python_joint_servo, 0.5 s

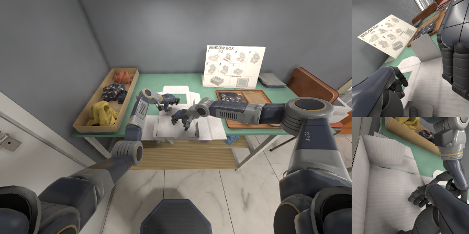R joints 28 85 -110 81 89 -32 -1, 539 -24 16, 0 0 -100, 58 82 0, 65, tips 15 7 124, 21 86 125, 4 87 125, -13 88 122, -27 88 110. L joints -7 53 5 39 41 -62 -63, 692 18 18, 16 -23 -96, -55 79 -29, 29, tips 15 -17 107, 16 -78 108, 6 -43 74, -10 -40 66, -22 -39 59. Torso joints 507. Base. Head 0 49. Camera 111 0 585, 66 0 -75, 0 -100 0
right.servo_j([0.485, 1.482, -1.917, 1.408, 1.553, -0.565, -0.024])
right.gripper.move(0.065)
right.move_thumb(0.015, 0.007, 0.124)
right.move_index(0.021, 0.086, 0.125)
right.move_middle(0.004, 0.087, 0.125)
right.move_ring(-0.013, 0.088, 0.122)
right.move_little(-0.027, 0.088, 0.110)
left.servo_j([-0.119, 0.933, 0.094, 0.683, 0.724, -1.076, -1.096])
left.gripper.move(0.029)
left.move_thumb(0.015, -0.017, 0.107)
left.move_index(0.016, -0.078, 0.108)
left.move_middle(0.006, -0.043, 0.074)
left.move_ring(-0.010, -0.040, 0.066)
left.move_little(-0.022, -0.039, 0.059)
torso.move(0.507)
base.move(0.000, 0.000, 0.000)
head.move(0.001, 0.849)

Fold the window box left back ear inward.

right.servo_j([0.484, 1.470, -1.925, 1.399, 1.551, -0.563, -0.033])
right.gripper.move(0.064)
right.move_thumb(0.015, 0.008, 0.125)
right.move_index(0.021, 0.087, 0.125)
right.move_little(-0.028, 0.090, 0.109)
left.servo_j([-0.122, 0.938, 0.091, 0.670, 0.718, -1.067, -1.095])
left.move_thumb(0.017, -0.016, 0.107)
left.move_middle(0.006, -0.043, 0.075)
left.move_ring(-0.010, -0.041, 0.066)
left.move_little(-0.021, -0.039, 0.060)
